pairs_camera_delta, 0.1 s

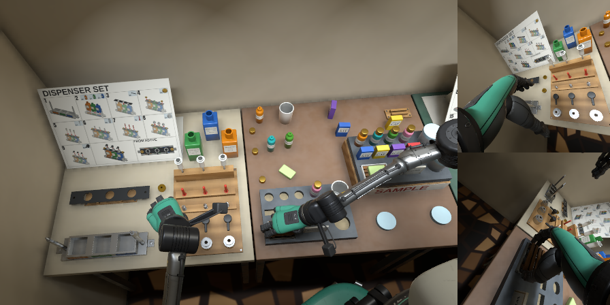R 160 240 1014, 3 43 90, -100 7 0, 66, tips 15 6 124, 24 87 125, 6 87 125, -10 42 56, -22 42 51. L -127 176 849, 5 50 87, 53 72 -44, 96, tips 15 12 123, 21 -106 124, 4 -106 125, -13 -107 122, -28 -104 102. Base. Camera 1056, -6 -50 -87

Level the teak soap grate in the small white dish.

R: position x=+1 y=+3 z=+4 grip=-14 thumb thumb_x=+1 thumb_y=+14 thumb_z=+0 index index_x=-1 index_y=-8 index_z=+0 middle middle_x=+0 middle_y=-6 middle_z=+0 ring ring_x=-1 ring_y=+0 ring_z=+1 little little_x=+0 little_y=+0 little_z=+0
